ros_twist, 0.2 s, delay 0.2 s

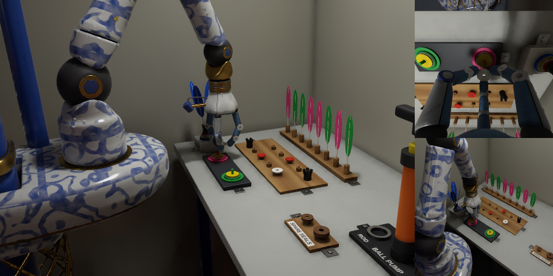R 407 84 59, 0 -1 -100, 61 80 -1, 24, tips 0 -20 147, 17 10 146, -17 10 146. Base. Camera -19 -911 475, 34 88 -35, 92 -38 -6

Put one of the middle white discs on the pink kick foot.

twist: {linear: {x: -0.016, y: 0.001, z: -0.009}, angular: {x: 0.00, y: 0.00, z: 0.00}}
gripper: {position: 0.009}
thumb: {thumb_x: 0.000, thumb_y: 0.000, thumb_z: 0.000}
index: {index_x: 0.000, index_y: 0.000, index_z: 0.000}
middle: {middle_x: 0.000, middle_y: 0.000, middle_z: 0.000}
cmd_vel: {linear: {x: 0.000, y: 0.000}, angular: {z: 0.00}}
